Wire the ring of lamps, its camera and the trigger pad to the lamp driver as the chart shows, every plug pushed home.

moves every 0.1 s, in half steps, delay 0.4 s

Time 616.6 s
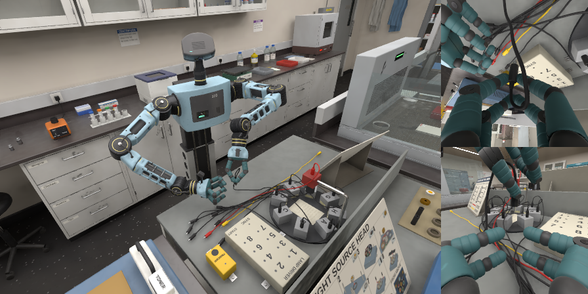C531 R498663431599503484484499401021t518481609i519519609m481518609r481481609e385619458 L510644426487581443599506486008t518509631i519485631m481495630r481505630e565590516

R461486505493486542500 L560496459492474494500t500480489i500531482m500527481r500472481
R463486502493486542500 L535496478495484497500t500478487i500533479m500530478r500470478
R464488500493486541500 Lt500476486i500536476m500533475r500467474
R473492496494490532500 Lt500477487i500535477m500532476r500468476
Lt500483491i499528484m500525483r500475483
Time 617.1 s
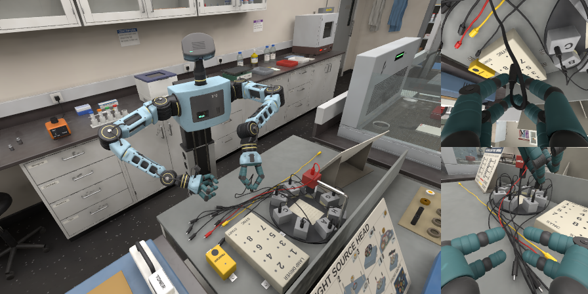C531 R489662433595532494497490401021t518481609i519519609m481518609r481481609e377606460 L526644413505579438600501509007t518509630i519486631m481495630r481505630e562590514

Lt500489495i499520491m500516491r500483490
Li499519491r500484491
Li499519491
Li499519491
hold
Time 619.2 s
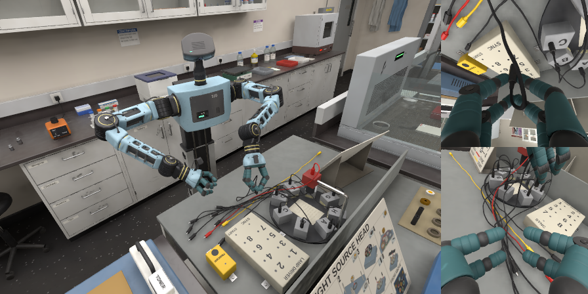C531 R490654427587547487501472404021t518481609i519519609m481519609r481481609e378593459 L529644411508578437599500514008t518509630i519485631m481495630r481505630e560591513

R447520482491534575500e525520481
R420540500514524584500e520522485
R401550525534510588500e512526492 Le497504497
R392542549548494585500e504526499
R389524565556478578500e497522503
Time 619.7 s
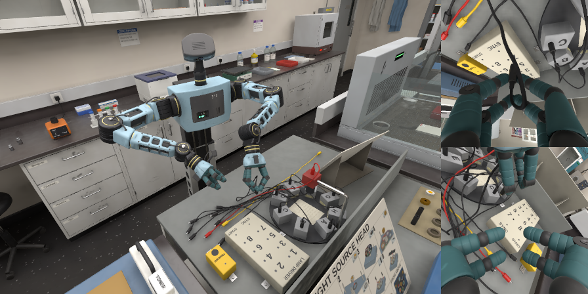C531 R496645415571549449488438423021t518481609i519519609m481519609r481481609e385594454 L529644411508578437599500514008t518509630i519485631m481495630r481505630e560591513

R395504569560466566500e494522506
R407488567557462550500e492516507
R425480559550464536500e494514506
R448480545537470523500 L501500504
R469486527526482514500
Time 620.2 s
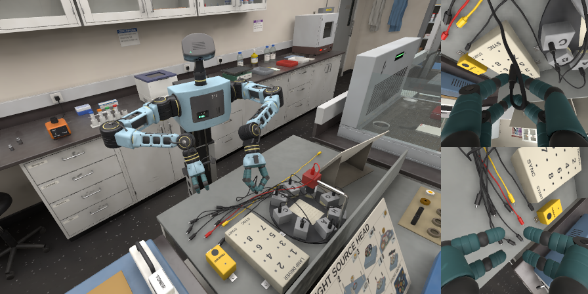C531 R473654420522590463521458412021t518481609i519519609m481519609r481481609e385599453 L529644411508578437599500514008t518509630i519485631m481495630r481505630e560591513

R486494515
hold
R499498504
hold
R499498503500498500500
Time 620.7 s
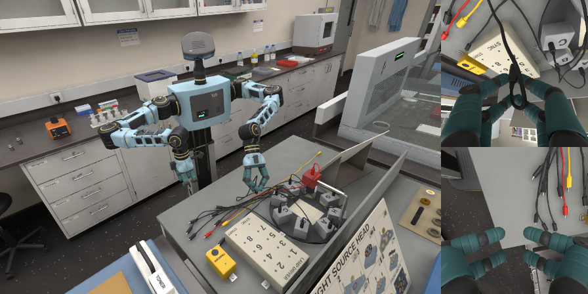C531 R457651432501600498550497413021t518481609i519519609m481519609r481481609e383601455 L529644411508578437599500514008t518509630i519485631m481495630r481505630e560590513

hold
L502498506
L506498506500498500500 B500499499
L510498509 B501498498
L512500511 B501497497
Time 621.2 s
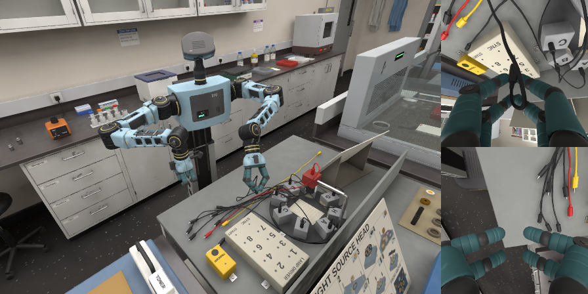C531 R456651433500600500551500414021t518481609i519519609m481519609r481481609e383601455 L529644411508578437599500514008t518509630i519485631m481495630r481505630e560590513

L515500512 B501496496
L518500515500498500500i499520491 B501495495
R501498504 L521498518i499520491 B502495495
L524498521500496500500i499520491 B502494494
L529498524500496500500i499520491 B502493493
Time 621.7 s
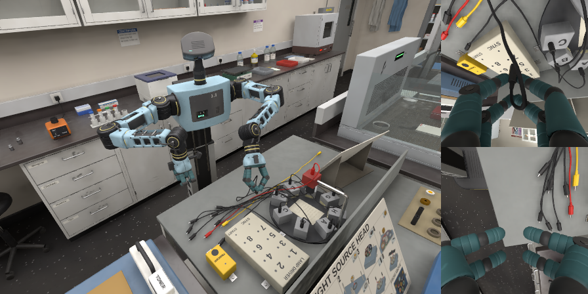C531 R454651432500600500551500414021t518481609i519519609m481519609r481481609e382601455 L529644411509578437599500514008t518509630i519485631m481495630r481505630e561590513

L532498525500496500500i499520491 B503493492
L532498527500496500500i499520491 B503492492
L537498528500496500500i499520491 B503491491
L540498531500496500500i499520491 B503490490
L543498532500494500500i499520491e527492525 B503490490
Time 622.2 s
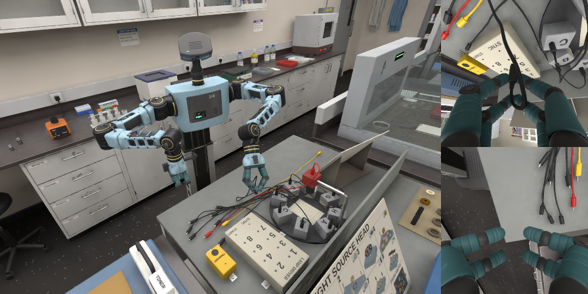C531 R449651430500600500549500413021t518481609i519519609m481519609r481481609e377601455 L529644411509577437599500514008t518509630i519485631m481495630r481505630e562590511

L545500533502494499500i499520491 B503489489
L546500537502494499500t500487494i499522489m500518489r500481489 B503489488
L549498538500494500500t500485493i499525487m500522487r500478486 B504488488
L551498540500494500500t500482491i499529483m500525483r500474483 B504487488
L554500541500494500500t500480489i499532480m500529480r500471479 B504487487
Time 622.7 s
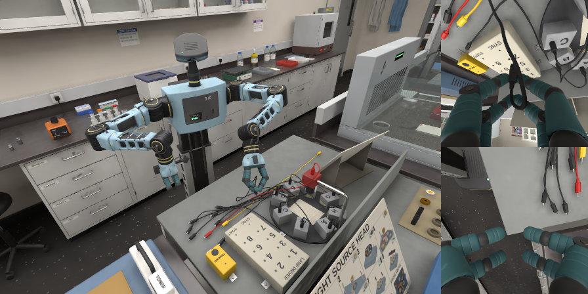C531 R441651426500600500545500411021t518481609i519519609m481519609r481481609e370602454 L528644411509577437599500514008t518509630i519485631m481495630r481505630e564589510

L555500543502494499500t500482491i499529484m500525483r500474483 B504487486
L557500544502492499500t500485493i499525487m500522487r500478486e534494543 B505486486
L559498543500492500500t500482491i499528484m500525483r500475483 B505486486
L560500545500492500500t500479489i499532481m500528480r500471480 B504485485
L560498547500492500500t500477487i499535477m500531476r500468476 B504485485
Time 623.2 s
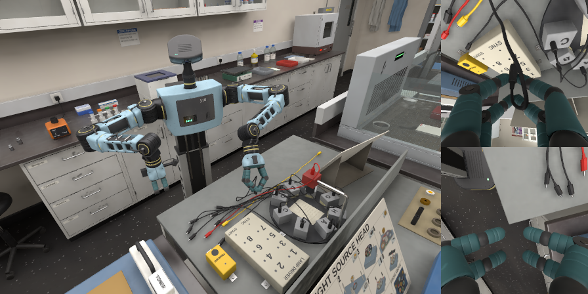C531 R428651422500600500540500409021t518481609i519519609m481519609r481481609e359602453 L528644411509577437599500514007t518509630i519486630m481495630r481505630e566588508

L561498549502492499500t501475485i499538474m500534473r500466472 B505485485
L563500548502492499500i499538474 B505484484
L567502549502492499500t500475485i499538474 B505484484
L565500550500492500500i499538474e529500560 B505484484
L565498550500492500500 B505484483
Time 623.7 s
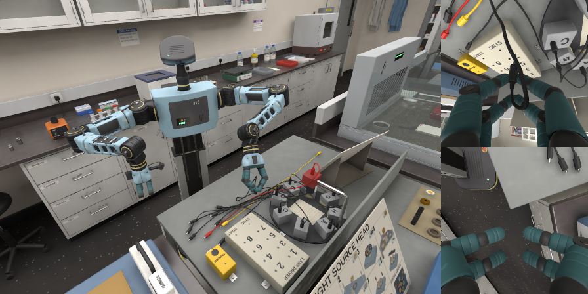C531 R416651419500600500536500407021t518481609i519519609m481519609r481481609e349602453 L528643411509577437599500514006t518509630i519486630m481495630r481505630e566588508

L566498552500492500500 B505484483
L566500552502492499500 B505484484
L568498551500492500500 B505483484
L567498549500492500500 B505483483
L565498550500492500500 B505484483
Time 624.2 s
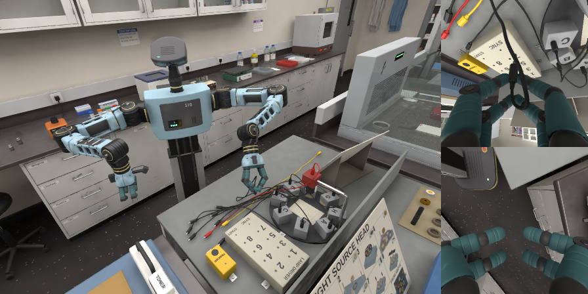C531 R400651415500600500529500404021t518481609i519519609m481519609r481481609e334602454 L528644411509577437599500514006t519509630i519486630m481495630r481505630e563589509

L565500550502492499500 B505484484
L565500550502492499500t500478488i499534478m500531477r500469477 B505484484
L565500550500492500500t500480490i499531482m500528481r500472481 B505484484
L563498548500492500500t500479488i499533479m500530478r500470478 B505484484
L563500548500490500500t500484492i499526486m500522486r500477485 B505484484
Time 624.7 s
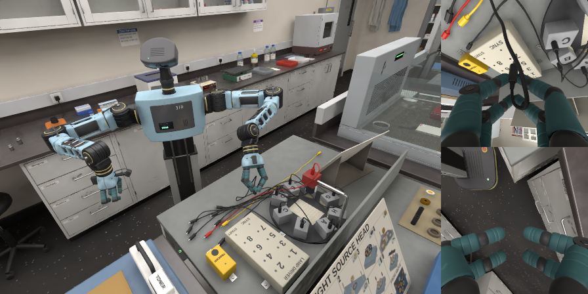C531 R386651412500600500524500403021t518481609i519519609m481519609r481481609e324602455 L527643410508577437599500513006t519509630i519486630m481495630r481505630e560592512

L560500547502492499500t500488495i499521490m500518490r500482490 B505485484
L560500547502492499500t500489495i499519491m500516491r500484491 B505486485
L560498545500492500500i499519491 B504486486
L559498543500492500500i499519491 B504486486
L555498543500492500500 B504486486
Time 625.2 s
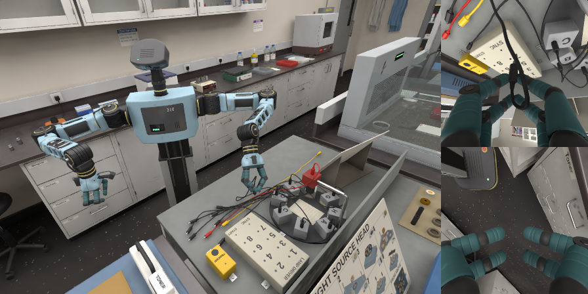C531 R371651411500600500518500402021t518481609i519519609m481519609r481481609e312602457 L527644410509577437599500514007t519509630i519486630m481495630r481505630e553595515

L552500542e490522552 B504486487
L551500540500494500500e491520549 B504487487
L549500538500494500500e490518546 B504488487
L548500536500492500500 B504489488
L546498535 B504489489
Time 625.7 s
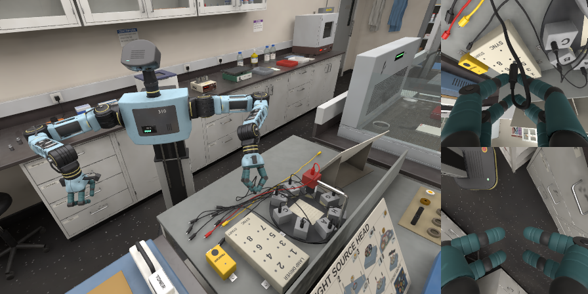C531 R357651410500600500512500401021t518481609i519519609m481519609r481481609e299602460 L527644411508578437599500514007t519510631i519486630m481495630r481505630e543600519

L543498534500494500500 B503490490
L540498531501494497500 B503490491
L537500530 B503491491
L534500526500496500500 B503491491
L532498525500496500500 B502492492
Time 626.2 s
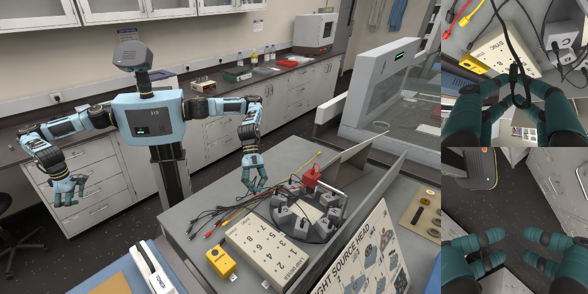C531 R347651410500600500508500400021t518481609i519519609m481519609r481481609e292602462 L527644411508577437599501514007t519510631i519486630m481495630r481505630e536603521

L529498522500496500500 B502493493
L527498523500496500500 B502494494
L523500519500496500500e494510513 B502495494
L520500516 B502495495
L515500514500498500500 B501496496
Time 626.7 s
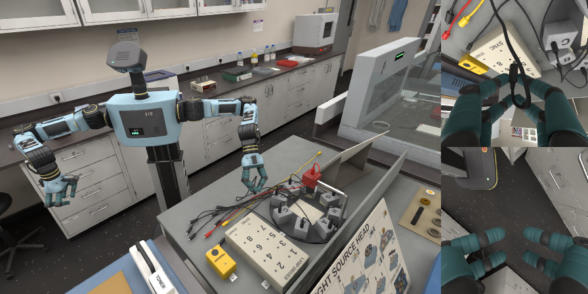C531 R338651410500600500504500400021t518481609i519519609m481519609r481481609e285602464 L527644411509578437599500514007t519510631i519486630m481495630r481505630e529604522

L512498511500498500500 B501497497
L510498509
L507498508 B500498499
hold
L501498504
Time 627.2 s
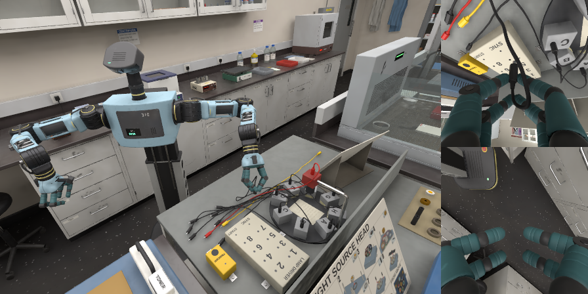C531 R334651411500600500502500400021t518481609i519519609m481519609r481481609e281602466 L528644411509578438599500514007t519510631i519486630m481495630r481505630e525606522

hold
hold
hold
hold
hold
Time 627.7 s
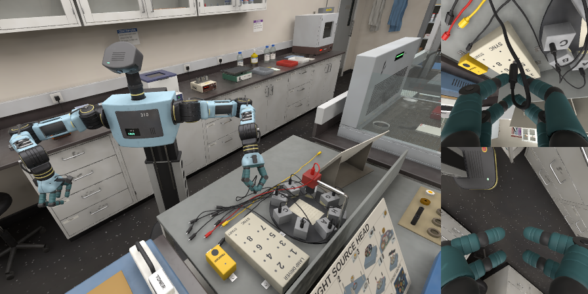C531 R333651411500600500502500400021t518481609i519519609m481519609r481481609e280602466 L528644412509578438599500514007t519510631i519486630m481495630r481505630e524606522

L512498462500494500500
L528500421500486500500
L539504390500482500500t500486494i499520490m500518490r500481489
L541508383499480498500t500484492i499524487m500522486r500477486
L540510387499480498500t500481490i499528484m500525483r500474483
L539510390497480499500t500479488i499531481m500528480r500471479
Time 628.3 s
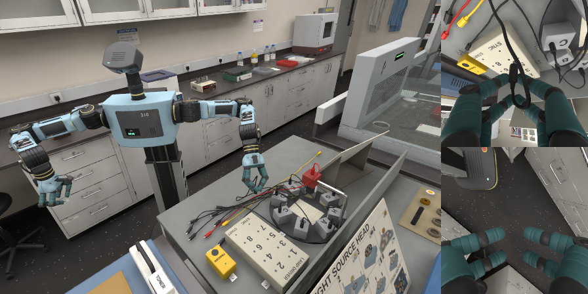C531 R333651411500600500502500400021t518481609i519519609m481519609r481481609e280602466 L529644410509578438599500515007t519510631i519486630m481495630r481505630e525606521

L537514390497480499500t500477487i500534478m500531477r500468476
L537520392499480498500t500475485i500537475m500534474r500465473
L536536395499480498500e464484375
L532546407497482497500m500534473e458492383
L521534438497488497500
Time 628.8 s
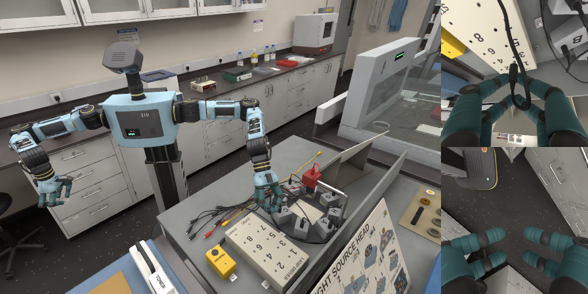C531 R333651411500600500502500400021t518481609i519519609m481519609r481481609e280602466 L539646384518578440596501529007t519509630i519486630m481495630r481505630e529598494

hold
L501500497
Lt500477487i500535478m500531477r500468476
L499498503t500482491i500527485m500524484r500475484
Lt500488495i500519491m500516491r500483490
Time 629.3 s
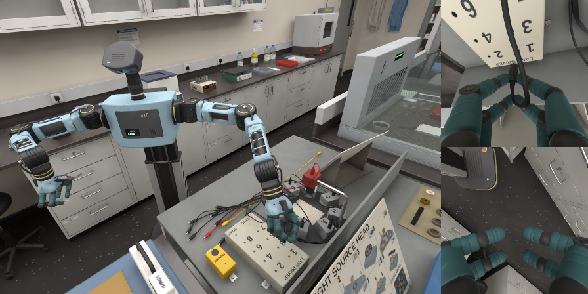C531 R333651411500600500502500400021t518481609i519519609m481519609r481481609e280602466 L547654362526578443591500542006t519509630i519486630m481495629r481505630e522595468

L502502499t500489495i500518492r500484491
L515514499498500501500t500488495
L530526500497500503500
L540536499497500503500
L542536499495500504500t500486494i500521490m500518490r500481489
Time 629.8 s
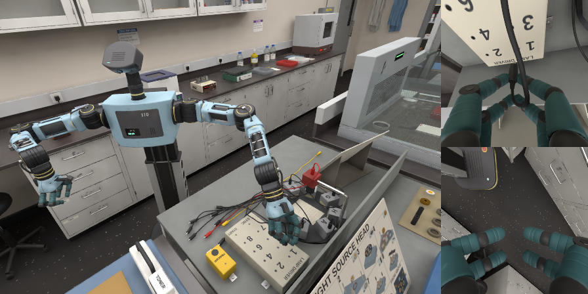C531 R333651411500600500502500400021t518481609i519519609m481519609r481481609e280602466 L547654361527577443591500543007t519509630i519486630m481495630r481505630e522595467

L529524499t500484492i500524487m500522487r500478486
Lt500481490i500528484m500525483r500474483
Lt500482491i500527486m500524485r500476485
Lt500488495i500518492m500516491r500484491
L497498503
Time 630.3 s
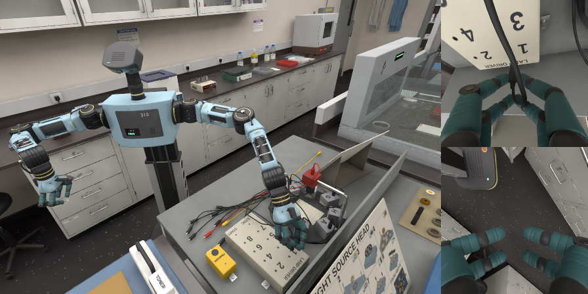C531 R333651411500600500502500400021t518481609i519519609m481519609r481481609e280602466 L554660360525577441591503542007t519510631i519486630m481495630r481505630e521598464

hold
Lr500483491
hold
hold
hold
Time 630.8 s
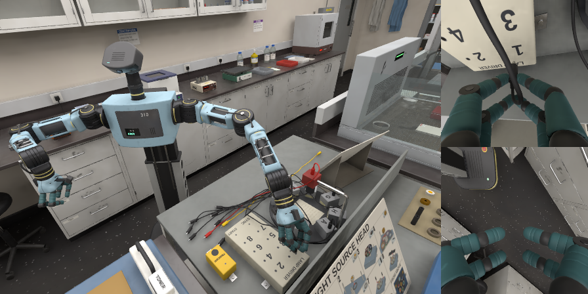C531 R333651411500600500502500400021t518481609i519519609m481519609r481481609e280602466 L556662360525576441591503542007t519510631i519486630m481495630r481505630e520599464

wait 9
L478498493
L457496485501500497500
L442496479
L442494479503500495500
L462496488
hold
L494498502
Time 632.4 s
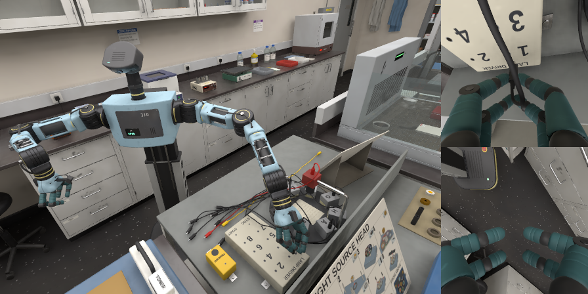C531 R333651411500600500502500400021t518481609i519519609m481519609r481481609e280602466 L553662359525577441590503542007t519510631i519486630m481495630r481505630e520599463

hold
hold
hold
L499498503
L497498503
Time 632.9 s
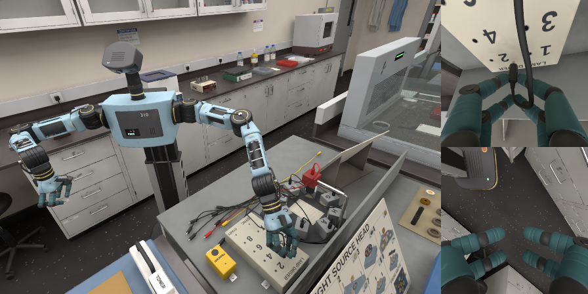C531 R333651411500600500502500400021t518481609i519519609m481519609r481481609e280602466 L545662356527577442591500543007t519510631i519486630m481495630r481505630e518598461

L496498501
hold
L497498503
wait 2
L499498503
L508498506501500502500
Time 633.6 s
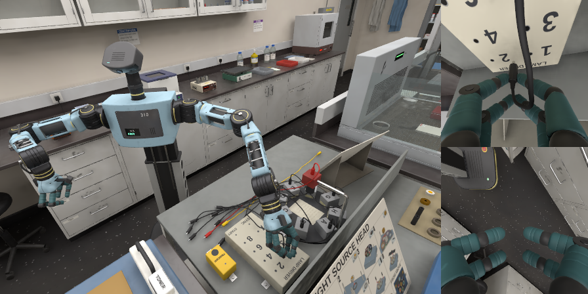C531 R333651411500600500502500400021t518481609i519519609m481519609r481481609e280602466 L545662356527577442591500543007t519510631i519486630m481495630r481505630e518598461

L526498514
L543498521501500504500
L551498525
L553498526503500503500
L553498526
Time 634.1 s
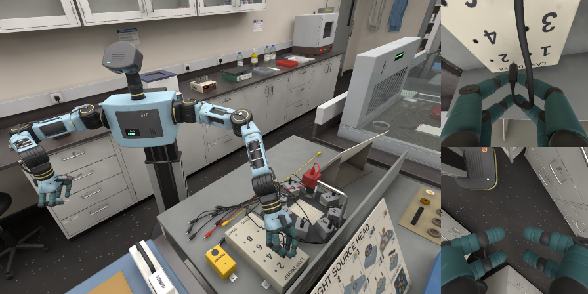C531 R333651411500600500502500400021t518481609i519519609m481519609r481481609e280602466 L546662356526577442591501543007t519510631i519486630m481495630r481505630e518598461

L543498521
hold
hold
L499498503
hold
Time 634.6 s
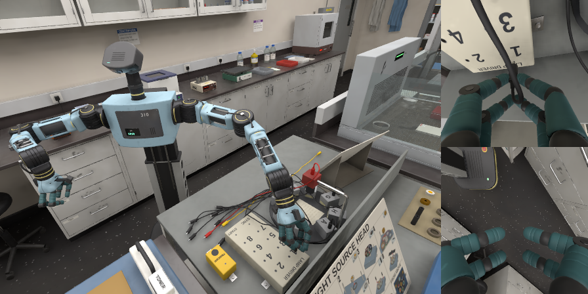C531 R333651411500600500502500400021t518481609i519519609m481519609r481481609e280602466 L557662361525579443590502543007t519510631i519486630m481495630r481505630e520599463

hold
L499498503i501518492
L499498503501500502500
hold
Lt500487494i501518492
Li501518492
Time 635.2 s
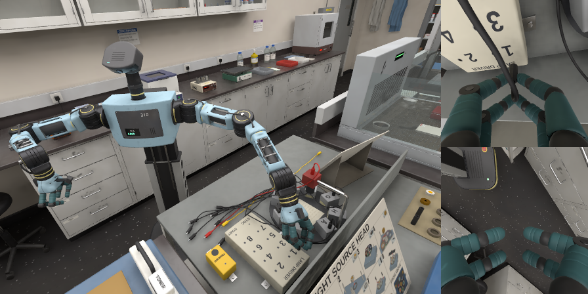C531 R333651411500600500502500400021t518481609i519519609m481519609r481481609e280602466 L559662362525579443590502543007t519510631i519486630m481495630r481505630e520600464

Li501518492
Li501518492
L491498499i501518492
L482500496i501518492e496492493
L475502494i501518492
L473502494i501518492
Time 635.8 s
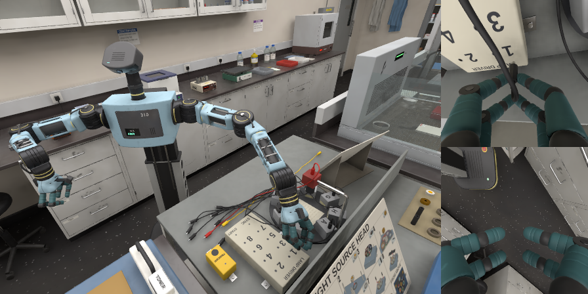C531 R333651411500600500502500400021t518481609i519519609m481519609r481481609e280602466 L559662362524579444590503543007t519510631i519486630m481495630r481505630e520600463

L477504495i502518492
L479504494i502518492
L484506497i502518492
L487506498i502518492
L491506499i502518492
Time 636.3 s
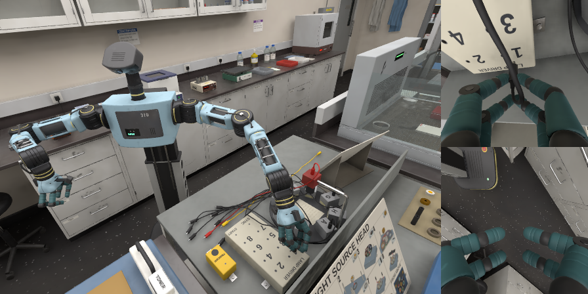C531 R333651411500600500502500400021t518481609i519519609m481519609r481481609e280602466 L555663361524579444590503543007t519510631i519486630m481495630r481505630e519599463

L494506500i502518493
L493504498i502518493
L490502497502500499500i502518492
L487498494i502519492
L485498492i502519492
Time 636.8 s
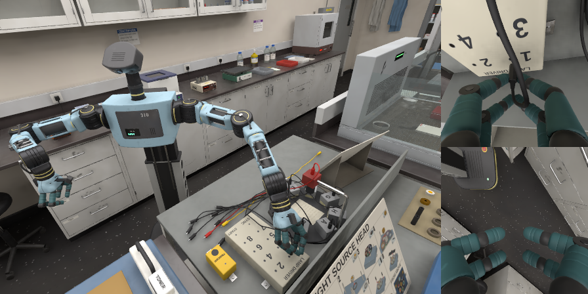C531 R333651411500600500502500400021t518481609i519519609m481519609r481481609e280602466 L552664359524579444590503543007t519510631i519486630m481495630r481505630e519599462

L482498491i502519492
L483498493i502519492
L485496494i502519492
L488496496i502519492
L493494498i502519492
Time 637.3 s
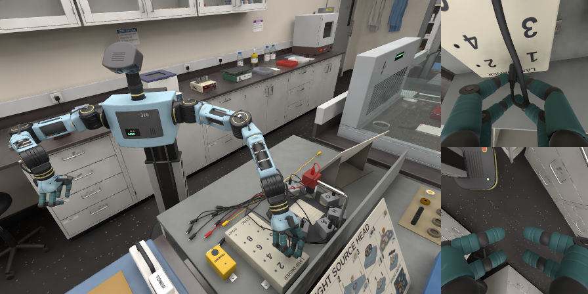C531 R333651411500600500502500400021t518481609i519519609m481519609r481481609e280602466 L550665358524579444590502543008t519509631i519485631m481495630r481505630e518599460

L499492503i502519492
L505490509i502519492
L511490513i502519492
L516490516i502519492
L516490516i502519492
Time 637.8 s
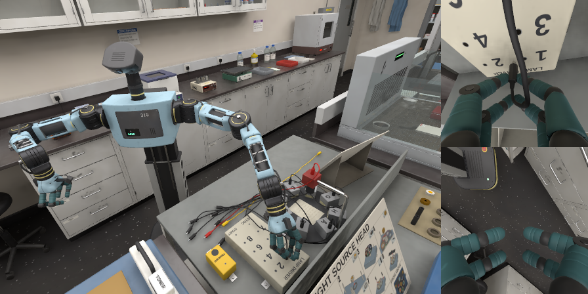C531 R333651411500600500502500400021t518481609i519519609m481519609r481481609e280602466 L548665356524579444590502543007t519509631i519485631m481495630r481505630e517599458

L510494511i502519492
Li502519492
Li502519492
Li502519492
Li502519492
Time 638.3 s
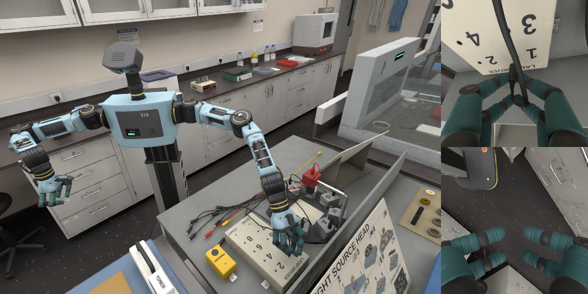C531 R333651411500600500502500400021t518481609i519519609m481519609r481481609e280602466 L551663358524579444590502543008t519509631i519485631m481495630r481505630e518599461

Li502519492
L499498503498500501500i502519492
L502500506494500502500i502519492
L504502507493500504500i502519492
L504504507493500504500i502519492
L501506504i502519492
L496506501i503519492
L493502498i503519492
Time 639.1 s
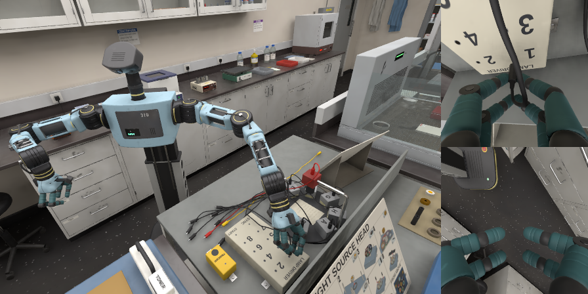C531 R333651411500600500502500400021t518481609i519519609m481519609r481481609e280602466 L551663359524579443590503543008t519509631i519485631m481495630r481505630e519599461

L490500495i503519492
L487498494i503519492
L485498492i503519492
L485498492i503519492
L487496494i503519492
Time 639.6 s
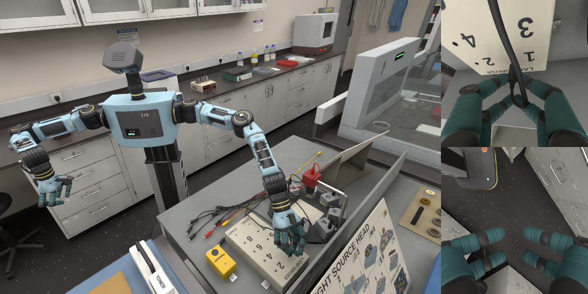C531 R333651411500600500502500400021t518481609i519519609m481519609r481481609e280602466 L552665359523578441590506543008t519509631i519485631m481495630r481505630e519600462

L490496495i503519492
L496492499i503519492
L499492504i503519492
L505490509i503519492
L511490513i503519492
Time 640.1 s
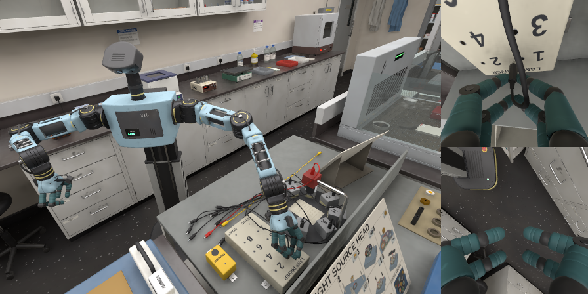C531 R333651411500600500502500400021t518481609i519519609m481519609r481481609e280602466 L549665357523578441590506543007t519509631i519485631m481495630r481505630e518600460

L513490514i503519492
L513492514t499488495i503519492
L508494512i503519492
Li503519491
Lt500488494i503519491
